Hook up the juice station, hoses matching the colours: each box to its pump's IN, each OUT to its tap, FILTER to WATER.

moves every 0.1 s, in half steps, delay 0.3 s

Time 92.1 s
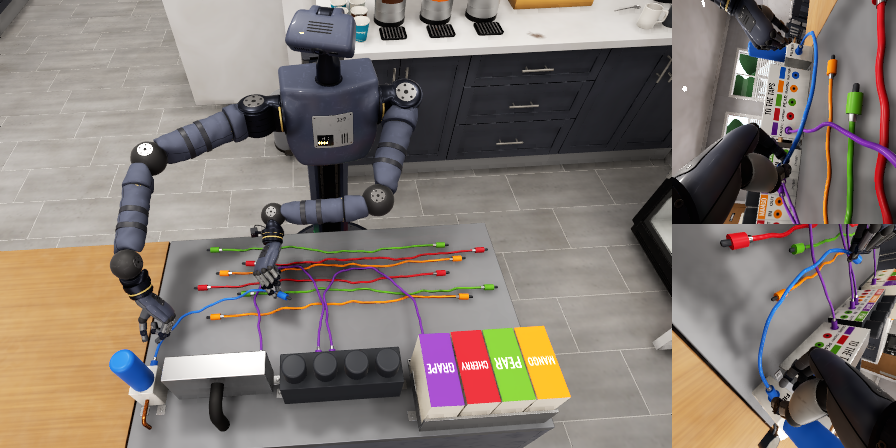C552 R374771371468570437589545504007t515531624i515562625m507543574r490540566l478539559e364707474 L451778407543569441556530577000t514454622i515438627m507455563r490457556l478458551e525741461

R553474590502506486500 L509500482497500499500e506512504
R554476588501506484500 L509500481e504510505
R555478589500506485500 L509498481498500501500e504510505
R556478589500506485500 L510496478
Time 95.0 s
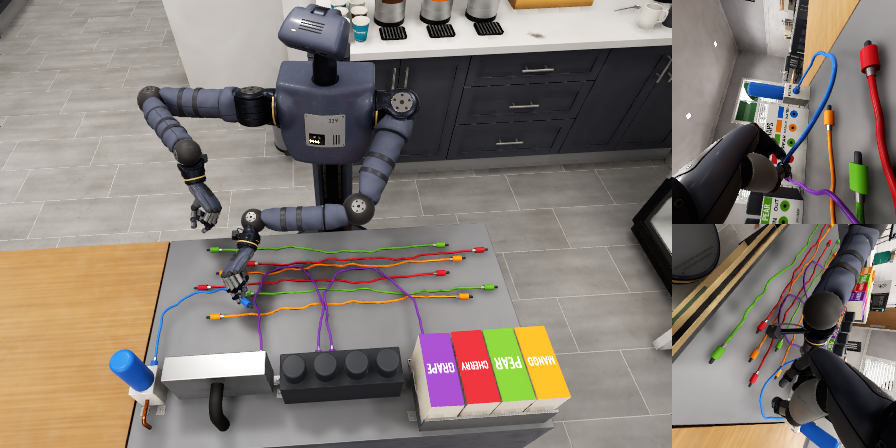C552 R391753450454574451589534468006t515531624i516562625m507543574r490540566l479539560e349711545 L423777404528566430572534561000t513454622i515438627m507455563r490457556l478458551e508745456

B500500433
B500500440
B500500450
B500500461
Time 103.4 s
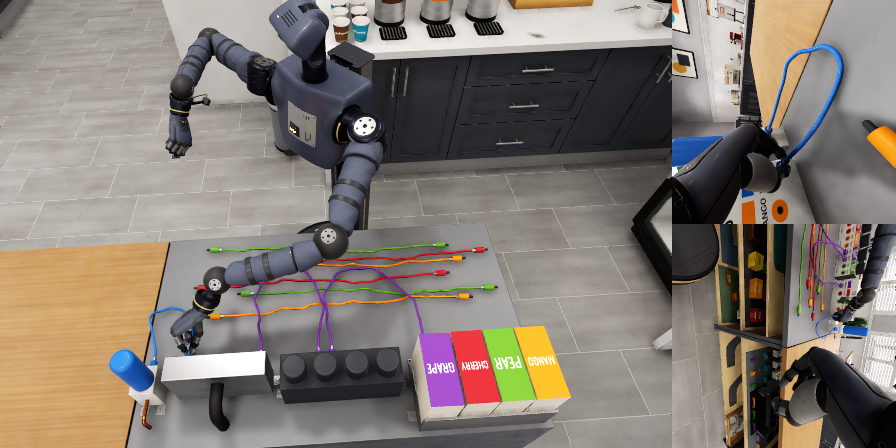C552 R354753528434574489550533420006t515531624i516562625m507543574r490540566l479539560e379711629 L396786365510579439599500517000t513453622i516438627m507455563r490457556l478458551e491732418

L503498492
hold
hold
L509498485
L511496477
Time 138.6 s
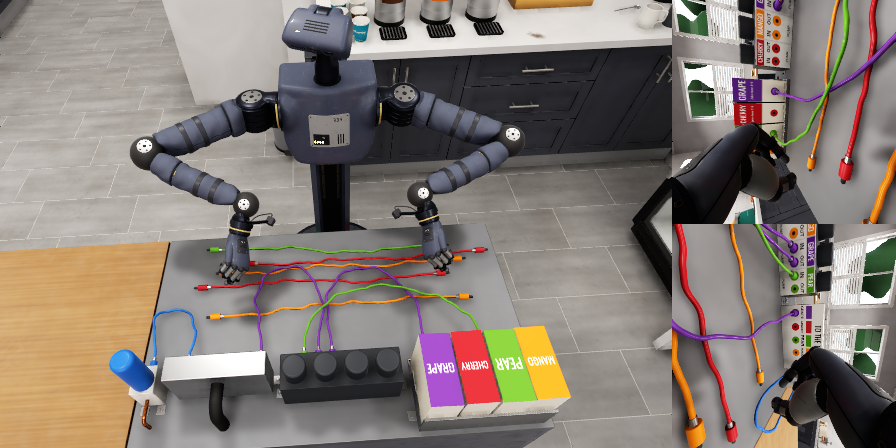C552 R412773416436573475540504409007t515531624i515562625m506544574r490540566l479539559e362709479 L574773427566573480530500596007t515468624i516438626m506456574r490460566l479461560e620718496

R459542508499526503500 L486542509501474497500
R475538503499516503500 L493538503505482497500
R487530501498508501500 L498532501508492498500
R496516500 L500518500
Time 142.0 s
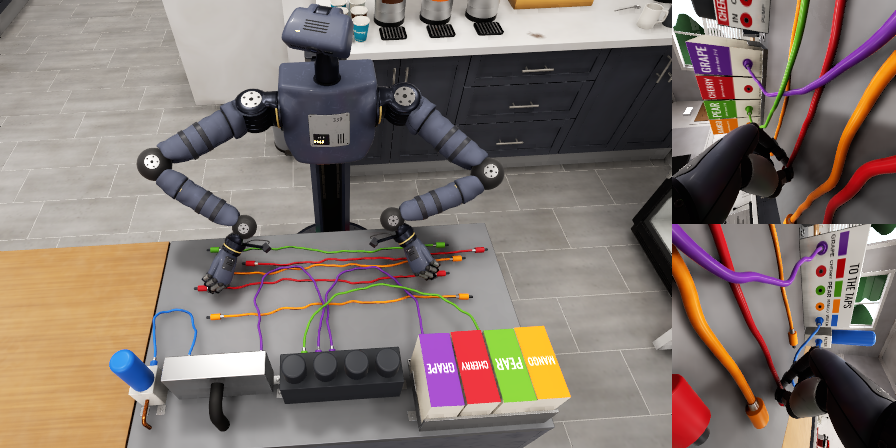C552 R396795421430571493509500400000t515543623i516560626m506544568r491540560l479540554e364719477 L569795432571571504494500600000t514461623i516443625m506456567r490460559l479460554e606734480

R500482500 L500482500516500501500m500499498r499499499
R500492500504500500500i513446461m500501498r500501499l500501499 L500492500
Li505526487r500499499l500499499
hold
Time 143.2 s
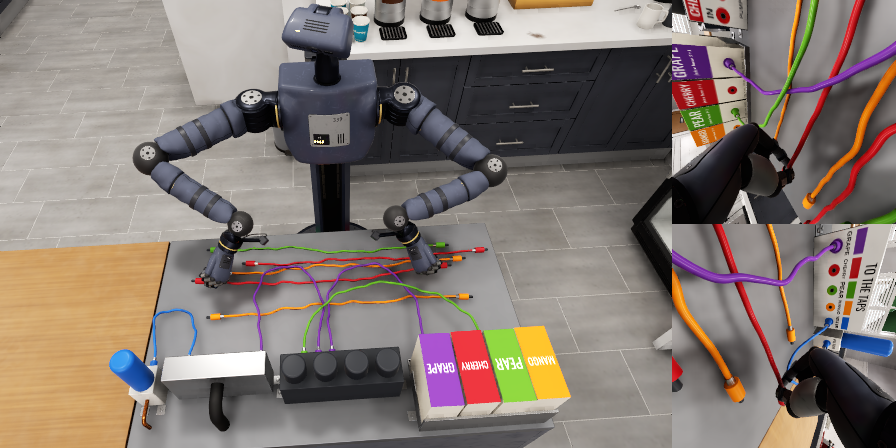C552 R396785423428568511510526404000t515545622i515562626m506545563r490543556l478542551e364712476 L569785434569567527495467594000t515462624i517444626m506455563r489457556l478458551e606727477

R497486537533496505500 L497488537538506500500t506462479i508539476e494456483
R496490544531494505500t506535478i510452472 L497492546538506500500t507459475i509541472e492456484
R497494554533494505500 L497494554539508499500e497460488
R495494571534494506500 L497496570537508498500i509542472e492460488
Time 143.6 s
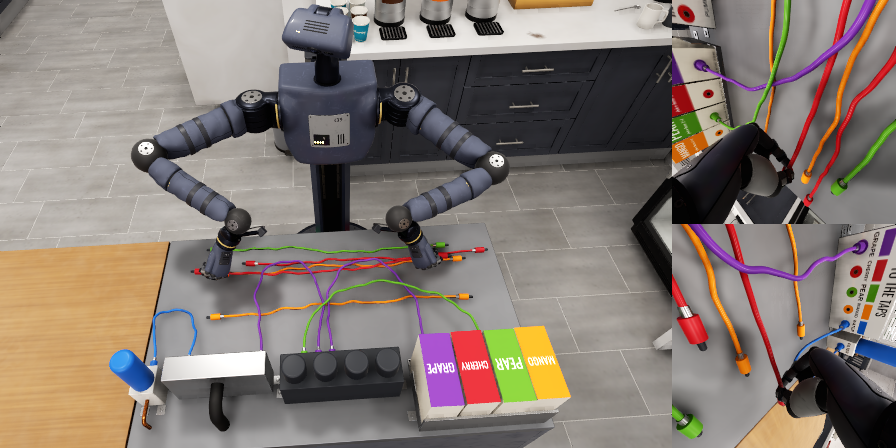C552 R396780429426562524512548413000t515545622i515563626m506545562r490543556l478542551e364709476 L569780439570558542499442582000t514462624i516444626m506455563r489457556l478458551e605722474

R496492581534494506500 L494494582534508497500t507460476e492454488
R497484579530488508500e495500509 L492484583525512497500e490450489
R500474566525482511500e493492510 L490472569515520495500e489450490
R503474536513474509500e500490500 L488474536504528494500e483466486
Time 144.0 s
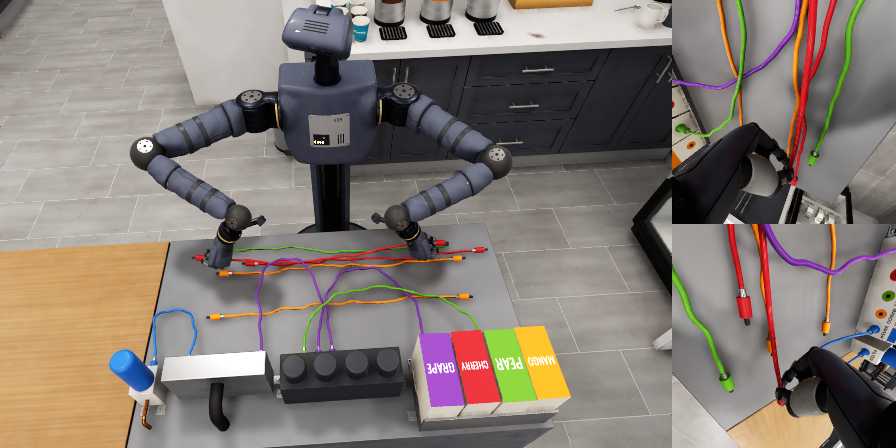C552 R395778440422552535513567427000t515545622i516563626m506545562r490543556l478542551e364708477 L568778451573544552503422562000t514461624i516444626m506455563r489457556l478458551e604713471

R508480503502468510500 L489480505495532494500e483490486
R510486484495466509500 L490486487490536493500
R510490478495466509500 L490490478490536493500
R512492473494464507500 L489492472489536494500t506462478i508540475r500500499
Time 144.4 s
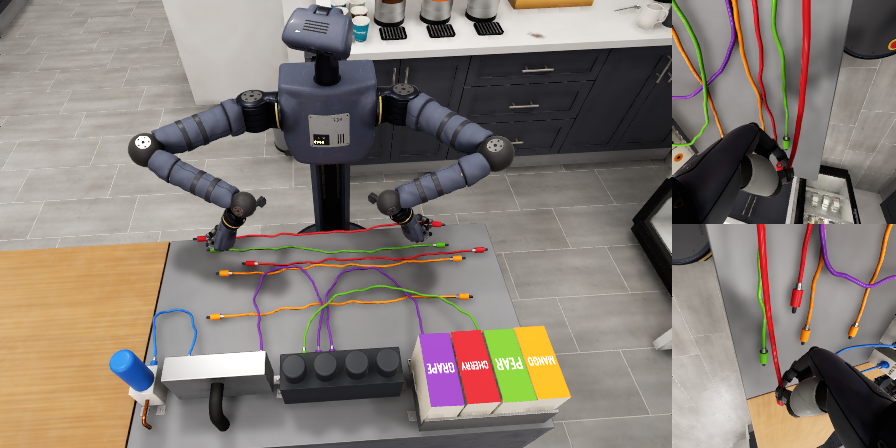C552 R394773454414541532516580442000t515545622i516563626m506545562r490543556l478542551e362706479 L566773464581535546508415552000t514461624i516444626m506455563r489457556l478458551e601703468

R511494466493464503500 L486492465488536497500t505469485i507534482m500500499
R512496459492464502500 L485494458488536499500t504476490i505527488m500500498r500499498l500499499
R513496452491464500500 L484496450487536501500t503480492i504523490
R517498441492464497500 L483498440487536506500t503479492r500500499
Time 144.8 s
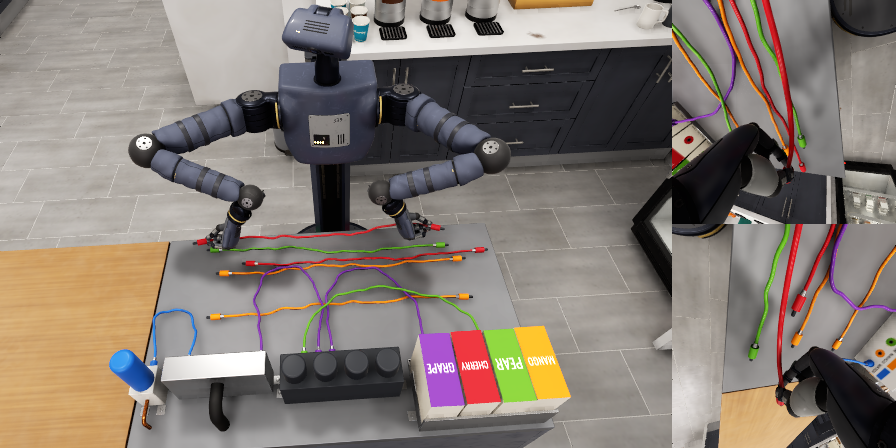C552 R396771448407536507526579445000t515545622i516563626m506545562r490543556l478542551e364705477 L565771459592534520518418555000t514461624i516444626m506455563r489457556l478458551e598702465

R519498432491464495500 L481498430486536509500t503478492m500500501r500501501l501501501
R520500425491466491500e496492506 L477500422485534511500t504474489i505527487e505482506
R520500420490466489500e498490505 L475500417486534513500t504470486i506531484
R523502417490466489500 L473500413486534513500t505466483i507534481
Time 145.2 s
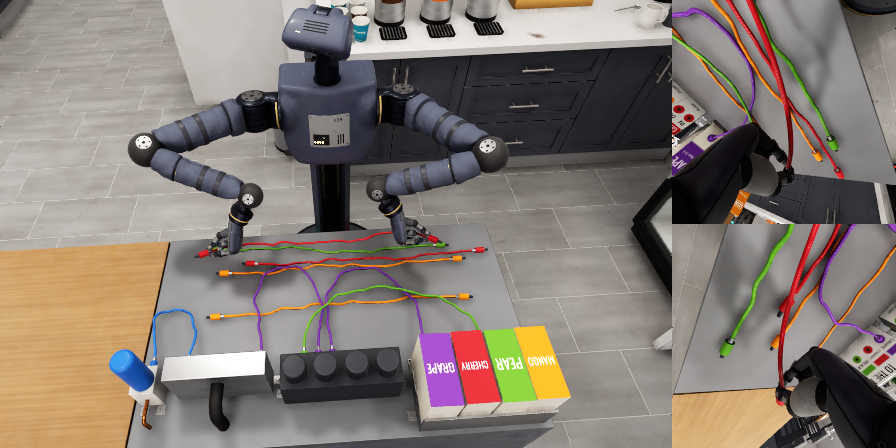C552 R400770437409536480541576449000t515545622i515563626m506545562r490543556l478542551e363705477 L561770447593535492534424555000t514463624i516444626m506455561r490456555l478457550e596700464

R523502417492466488500 L471502414487534515500t506462480i508538478
R526502418491466486500 L468502416488534517500t507459477i509541474
R527500424491466486500 L465502419488534517500t507457475i510542472
R527500430492466484500 L461500425489534518500
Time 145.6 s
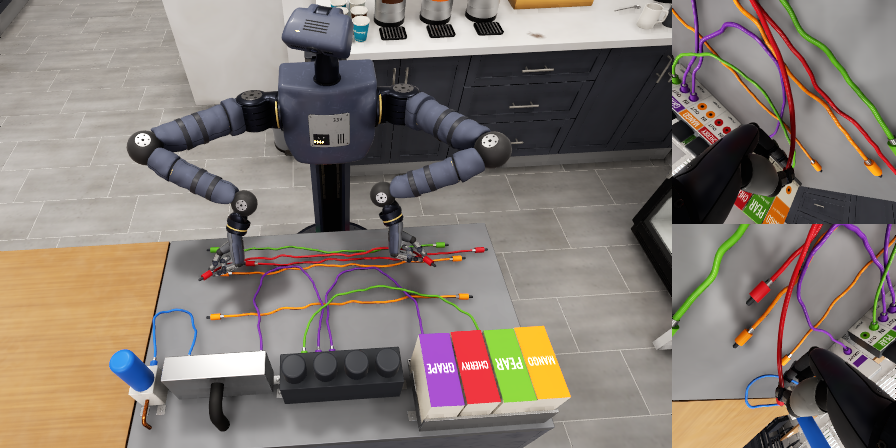C552 R405770419419539456557569456000t515545622i515563626m506545562r490543556l478542551e363703478 L555770429585540466553433552000t514463624i516445626m506455562r490457556l478458551e597697465

R528500436494466483500 L460500433491534518500i510543471
R527500444495466480500 L459500440491534519500e510504508
R528500450497466479500e499492503 L457500445493534519500e510504507
R528500456501468478500 L456500452496534520500e503504503
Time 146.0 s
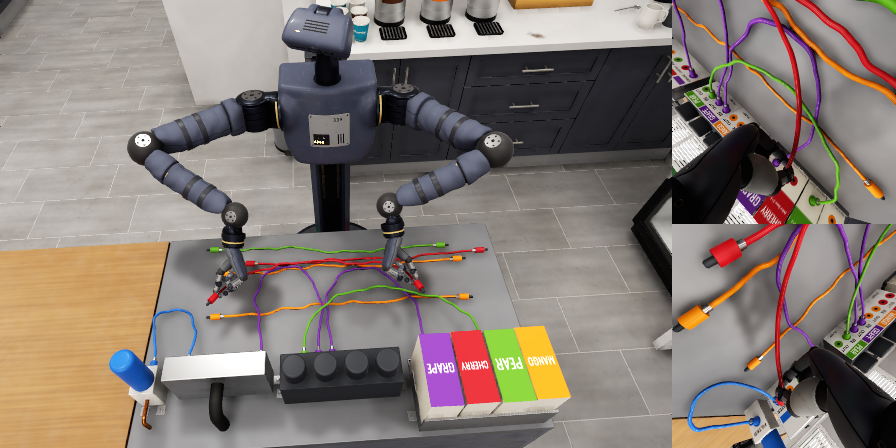C552 R411771402436543436573561469000t515545622i515563626m506545562r490543556l478542551e363704478 L547771411569545443571444542000t514462624i516444626m506455562r490457556l478458551e599699467

R529500462507470477500 L454500457498534521500
R529498467511476477500e509486487 L456502463505528520500
R528498470514480478500e515490480 L456502467512522521500
R526502470518486476500e516502477 L454502466516514521500
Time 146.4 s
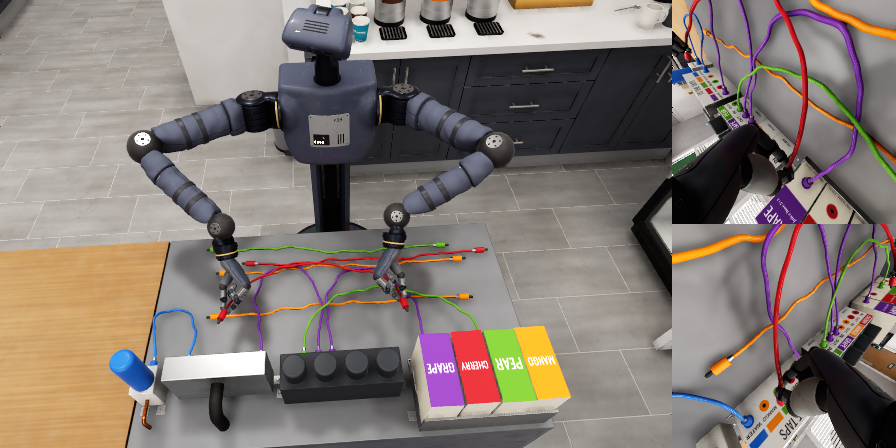C552 R418771390460549423586549487000t515545622i515563626m506545562r490543556l478542551e363703478 L537771398547549427586456525000t514462624i516444626m506455562r490457556l478458551e600700468

R528504470520492471500e517520475 L451504465523508522500t506464481i508537478
R526514470522498468500e519532474 L457512465525500521500t505470486i507532484
R522522470522502468500 L467520462524494518500t504476490i505525489m500500499r500499499l500499500e447490467
R517530466520504471500 L478530462519492513500t503478491i504524490e461520472
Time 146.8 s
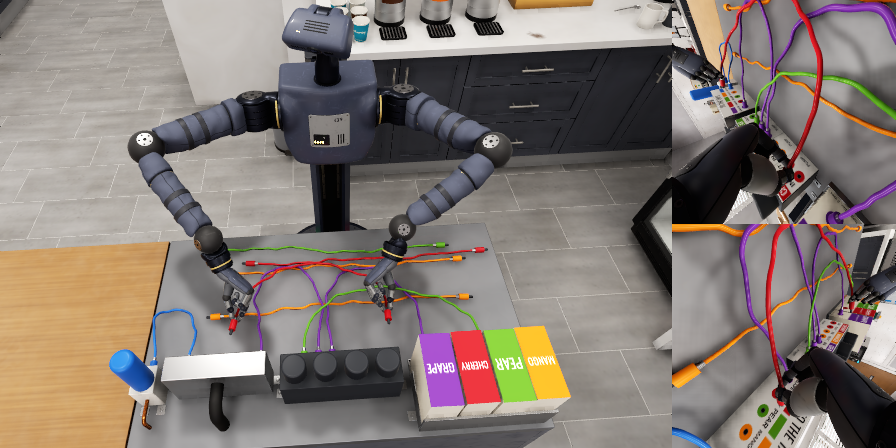C552 R425771383481562424594535505000t515545622i515562626m506545562r490543556l478542551e366701473 L527772390526560424595468507000t514462624i516444626m506455562r490457556l478458551e597697465

R511536462514504474500 L488534459514494511500m501500500e471540476
R506538464510502480500 L497538464510496507500m500500501e478544481
R502528471505502487500 L500530471r500501500l500501500
R501516482500500491500 L501518482
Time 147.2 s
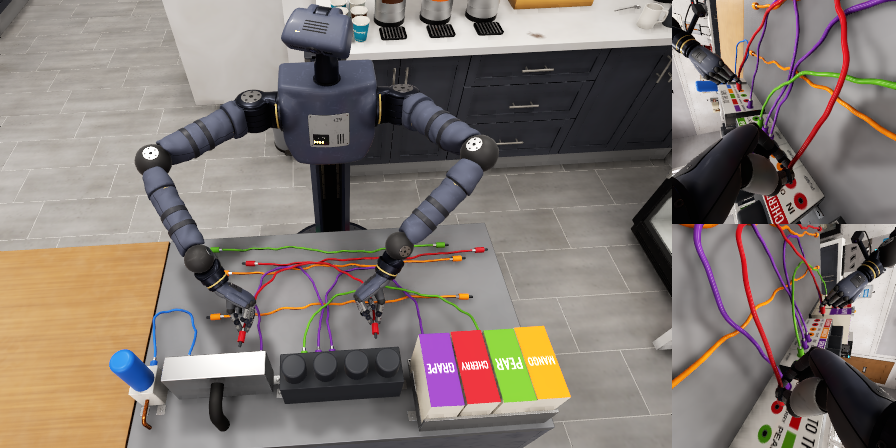C552 R430776377496576435599512507000t515545622i515562626m506545562r490543556l478542551e371709468 L519776382519574436598480505000t514463625i516445626m506455562r490456555l478458550e586695458

hold
hold
R503498501
hold
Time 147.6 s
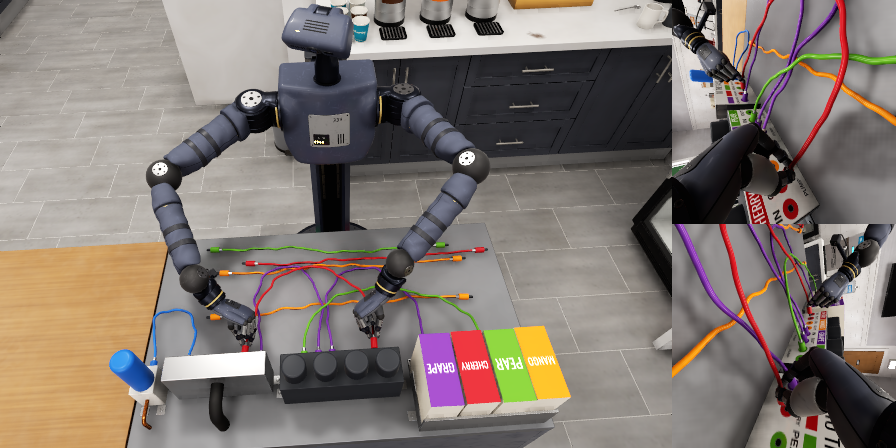C552 R431783370504579439600500507000t515545622i515562626m506545562r490543556l478542551e375718464 L519783376518578440598482506000t515463625i518445626m506455562r490457556l478458550e582702455

R501496497 L504500498
R501490493 L506498495
R502490490 L506496493
R502496490 L502498495
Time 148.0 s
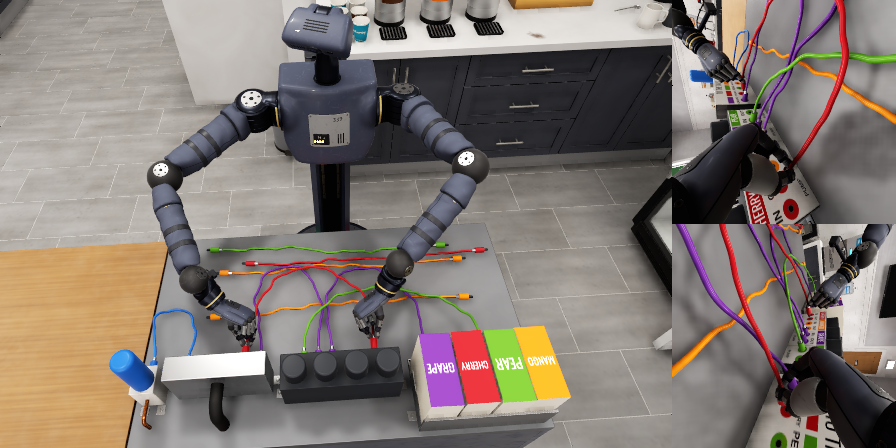C552 R431783370504579438600500507000t515545622i515562626m506545562r490543556l478542551e375718464 L519783376518578439598482506000t515463625i518445626m506455563r490457556l477458550e582702455

R500500491 L499500494
R498502492 L498500492
R498502492 L499500489
R498500490 L500500491
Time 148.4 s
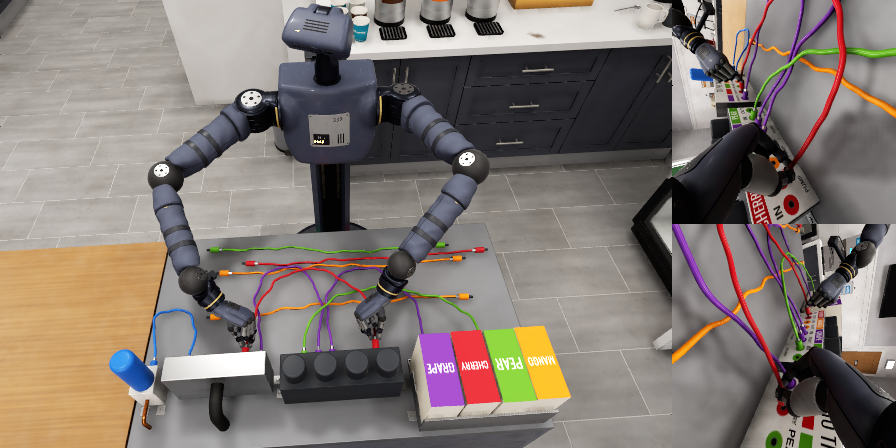C552 R431781368504579438600500507000t515545622i515562626m506545562r490543556l478542551e376718463 L520782375518578439598482506000t515463625i518445626m506455563r490457556l477458550e582703455

R498502490 L498500492
R494506492 L498500490
R493508490 L498502490t503474489i503525488
Lt503470487i504529485
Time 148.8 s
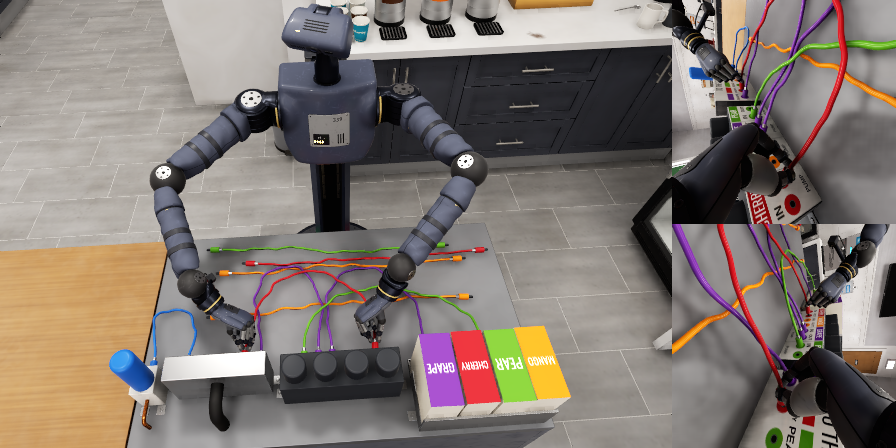C552 R431782367504579439600500507000t515545622i515562626m506545562r490543556l478542551e378719462 L519783373518578440598482506000t515464625i518445626m506455563r490457556l477458550e582705455

Lt504466484i505533482
L501502493t505462481i507536479
Lt506458476i508541473
R494504487 L501504488t507455474i509543471
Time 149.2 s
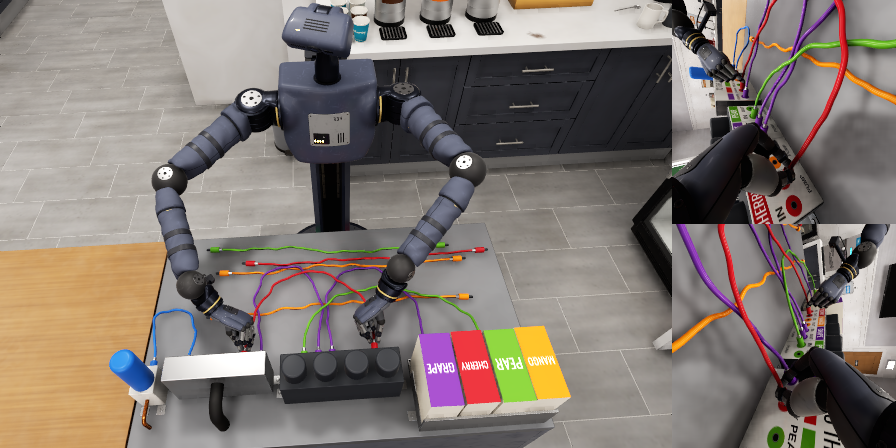C552 R430783366505579439600500507000t516545622i516563626m506545562r490543556l478542551e378720461 L519783372518578440598482506000t515463625i517445626m506455563r490457556l477458550e581705454

R489508481 L502504481
R488510470 L504506472t507456474
R490510465 L504506465
R490504460 L508502459
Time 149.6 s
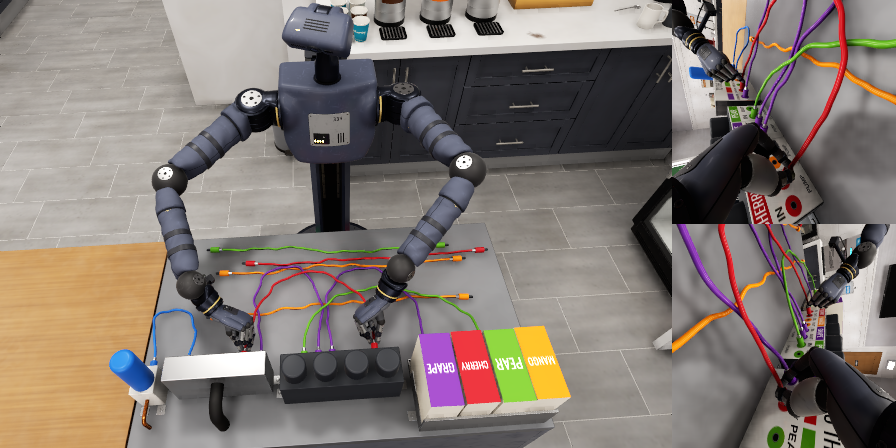C552 R430783366505579439600500507000t516545622i516563626m506545562r490543556l478542551e379720461 L519783372518578440598482506000t514463625i517445626m506455563r490457556l477458550e581706454

R491504456 L509502454
R492508459 L510510460
hold
hold
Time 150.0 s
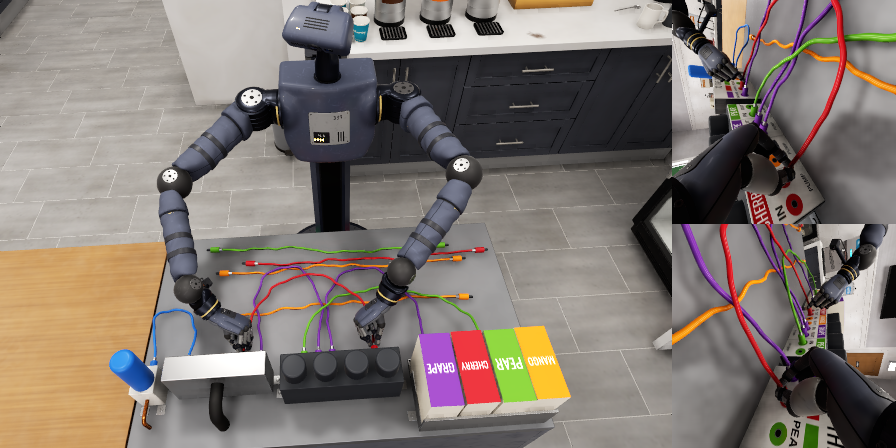C552 R429783364505579439600500508000t516546622i517563626m506545562r490543556l478542551e382723459 L519782370517578440598483506000t516462624i517445626m506455563r490457556l477458550e579710453

R494506477 L508506474
R497504488 L505504487e507478501
R499502498 L501502497
R500500504e484486509 L499500503
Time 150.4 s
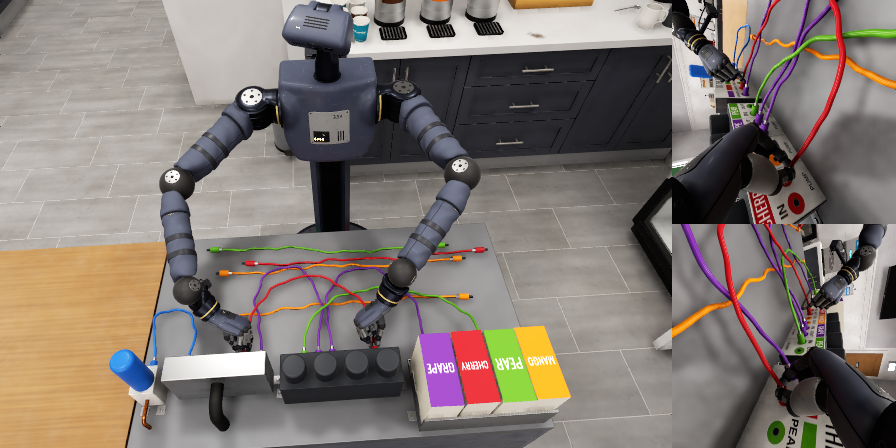C552 R429783363506579439600500509000t516546622i517563626m506545562r490543556l478542551e383723458 L519783369517578440598483505000t516462624i517445626m506455563r490457556l477458550e579711453

L499500503
R501498502 L501500502
Lt505461478i509540475
Lt504467484i507534481m500500499r500499500
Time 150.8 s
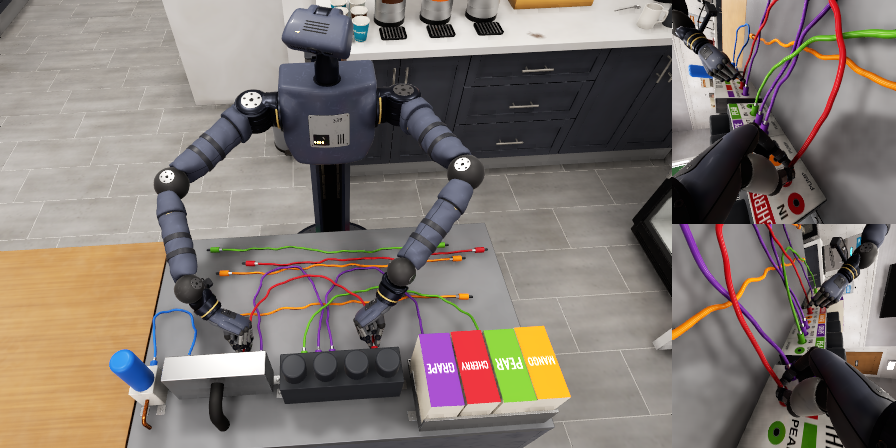C552 R429783364505579439600500507000t515546622i516563626m506545562r490543556l478542551e379721460 L519783370518578440598482506000t516462624i516445626m506455563r490457556l477458550e580706453

Rt506533479 Lt503471487i506530485r500499499l500499500
Rt505524486i507461481m500500502r500499502l501499501 L502500504t502479491i504522490m500501502r500500501l501500501
R500498504t502503498i503482494m500498506r500499503l501498505 L500500504t500494497i501506496m500501504r500503504l501502505
R500496504t501488502i500497499m500497508r500498508l500499505 L500496504t499505500i499495499m500503508r500503510l501503508
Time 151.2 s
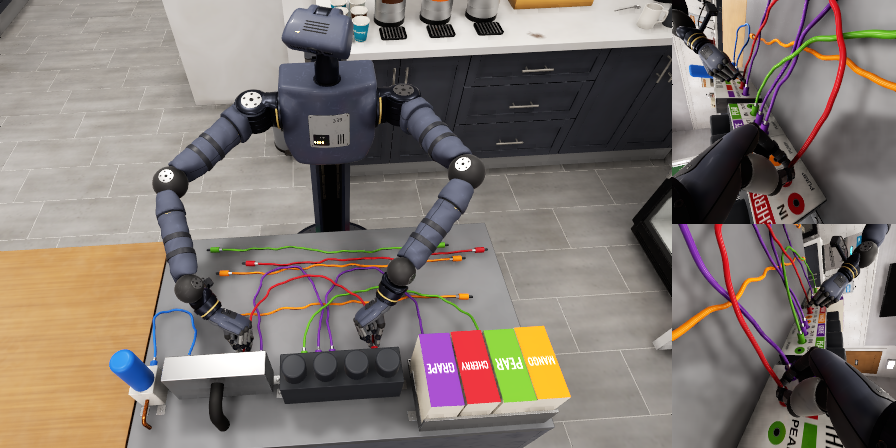C552 R429783364504579438600500507000t514546622i516563626m506545562r490543556l478542551e379721460 L519782370518578439598483506000t516462624i516445626m506455562r490457556l477458550e580706454

R497492503501502502500t501487502i499501499m500499508r500499505l500499504 L501492506t500507500i499494499m500501506l501501505
R496484506501502506500t501488502 L499484507t500507500i499494499m500500504l500500502
R497476508499502512500t500494501i499500499m500501503r500500502l500500502 L500478509500498500500t500504500i499496500m500500502r500500502l500500502
R498470519499506516500t500499500m500500502l500500502 L508468518501494502500t500501500m500500502
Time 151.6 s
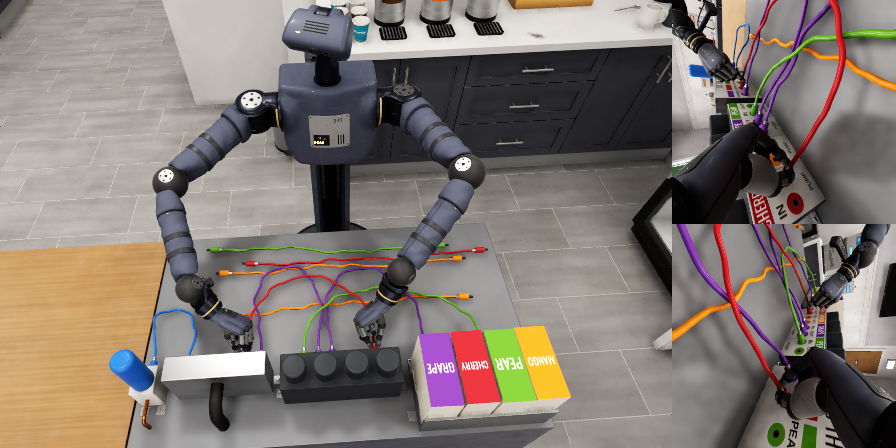C552 R430783364505579439600500507000t514541623i516561626m506543568r490542560l479540555e379721460 L519783370518578440598482506000t515463624i516443625m506456567r490459560l478460555e580706454

R497462532498512519500r500500502 L517462532499488503500t500499500i500500501m500500502e529454520
R494460545498522514500t500501500r500500502 L530462550496480502500m500500502l501500501e544462528
R489464553498530510500r500499501 L539468561496472502500i500501500m500500502
R487476552500534504500r500499501l501499501 L544476557497468503500
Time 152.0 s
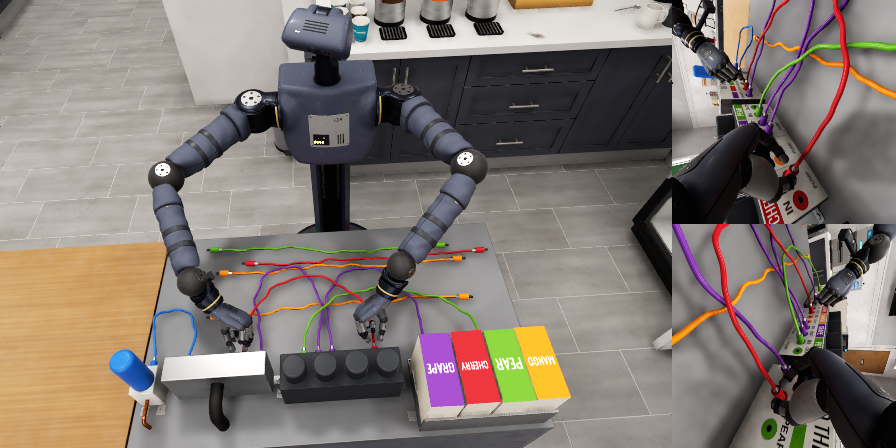C552 R429779366497579438600507504008t515530625i515562625m507543573r490541564l478540558e377714461 L520778372519578440598483508008t515469624i515437625m507457571r490460566l478461559e582701455

R490484544500532500500e487448524 L544486548497468503500
R489494538498534496500e479486527 L547492540497468503500
R486496533497536497500e473520528 L548494537497466503500
R487494528497538497500e474534525 L547494535495464503500
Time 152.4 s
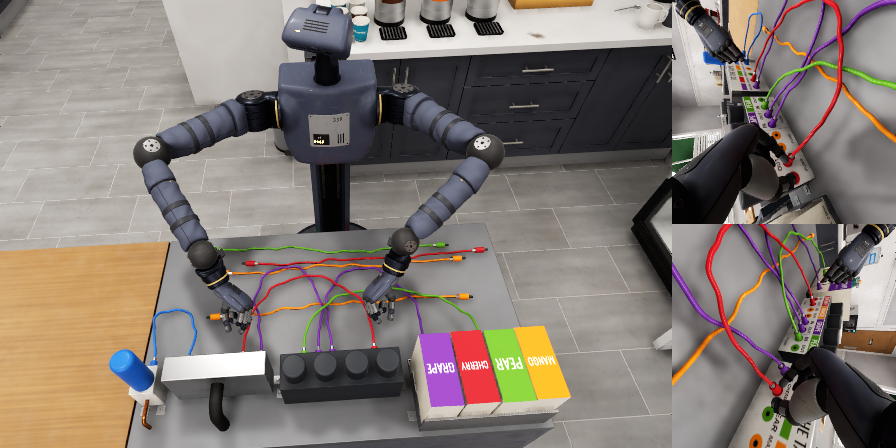C552 R426771376479576439598515485007t515531625i515562625m507543574r490540566l478539559e372697467 L527771384528577442595485526006t515469624i515438625m507457574r490460566l479461559e593696462

R485496525495538498500 L549496535495464503500
R486498522494538496500 L552500531496464502500
R487498519494538496500 L553502528496466500500
R486502517495538498500 L552504527496466500500
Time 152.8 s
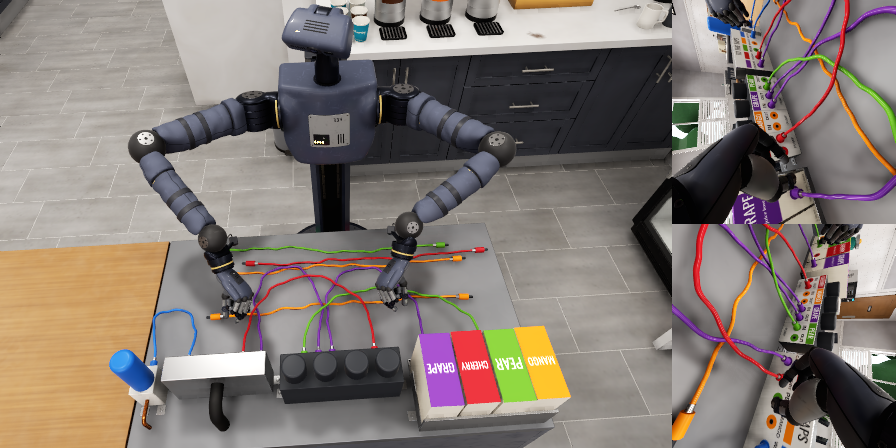C552 R423770384466576445591513461007t515531625i515562625m507543574r490540566l479539560e367699472 L538770393540576448586488549006t515468624i515438625m507457574r490460566l479461559e602700470

R486504517496538500500 L552502527496464500500
R488504517496536500500 L551504525496464500500
R489504514495536498500 L552506522496466500500e510506513
R489508514493538499500 L554508521496464500500e510504511
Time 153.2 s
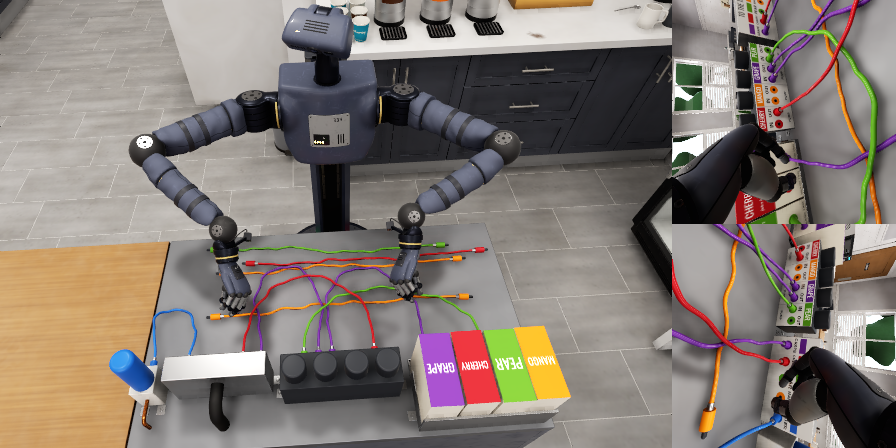C552 R420770389453575453577509437007t515531625i515562625m507543574r490540566l479539560e365704474 L550770399551575457571491570006t515468624i515438625m507457574r490460566l479461559e608704475

R488510512494538501500 L551510520495464498500e505510506
R488514512496536502500 L552514518495464498500e504512505
R487516510496536502500 L554516517495466498500
R488520508495536503500 L553520515497466497500
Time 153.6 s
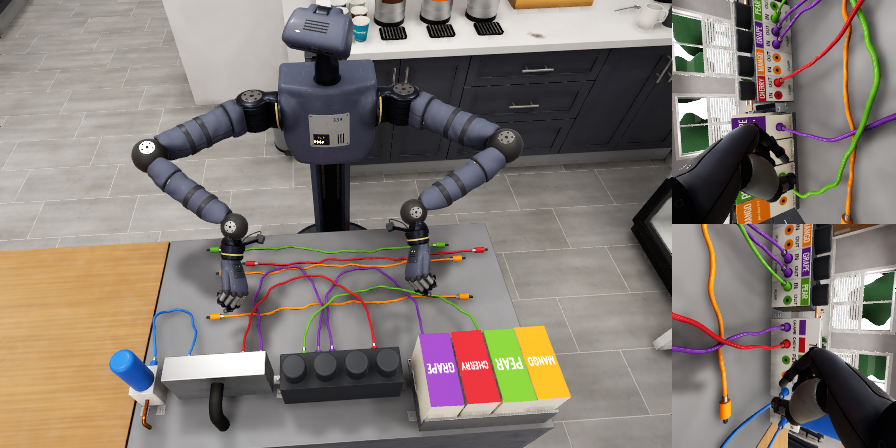C552 R417771392442574464557505418007t515531625i515562625m507543574r490540566l479539560e367706472 L561771405560574470550495586006t515468624i515438625m507457574r490460566l479461559e611706479

R487526506495536503500e530514469 L553526515497464497500
R488532503496534502500e533512467 L549532510495466498500
R490540502496530502500e528524474 L543540507497472497500
R492542502499522503500e522528481 L532542503499480498500
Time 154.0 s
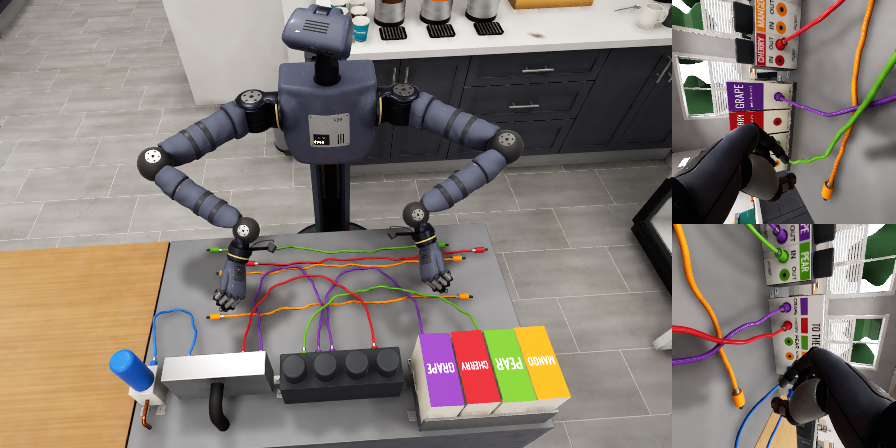C552 R413774395434572478533502406007t515531625i515562625m507543574r490540566l479539560e372709466 L573774410567572484526497596006t515468624i515438625m507457574r490460566l479461559e612709480

R494536501501514502500e519518484 L519536502499488498500
R497524499 L507526501
R498512501
hold
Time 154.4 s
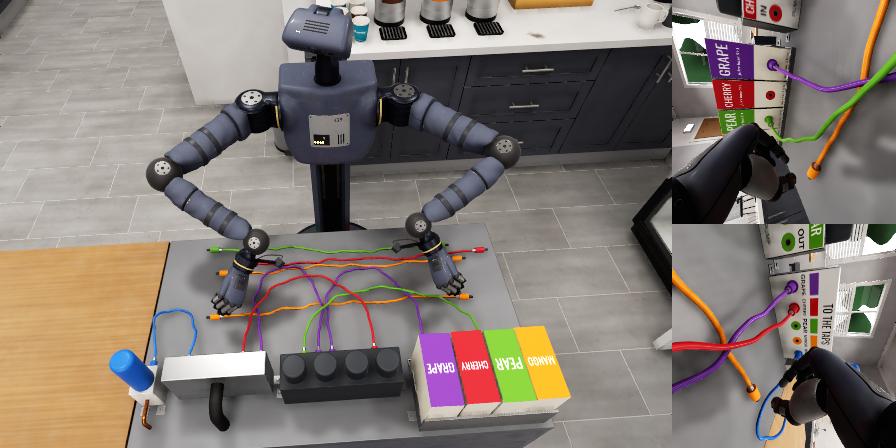C552 R411782396430571492512500401007t515531625i515562625m507543574r490540566l479539560e377714461 L582782412570571496505500600006t515468624i515438625m507457574r490460566l479461559e611713479

R501500502
hold
hold
hold
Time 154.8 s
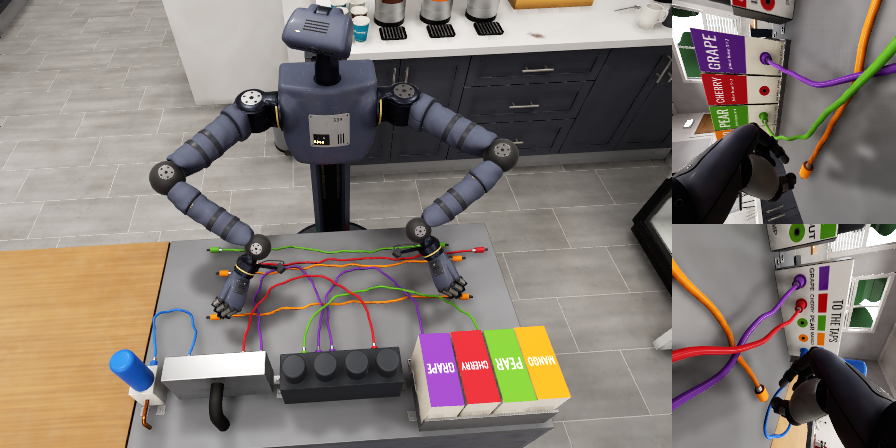C552 R411785396429571494509500400007t515531625i515562625m507543574r490540566l479539560e379715460 L583785412571571498503500600006t515468624i515438625m507457574r490460566l479461559e610714478

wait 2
R502512499 L501502502501498511500
R503526501500498500500 L503506501500498520500
R502536504500496500500 L504512500501500526500
R499538503 L506516499501500530500
R498530501 L507524501502500532500
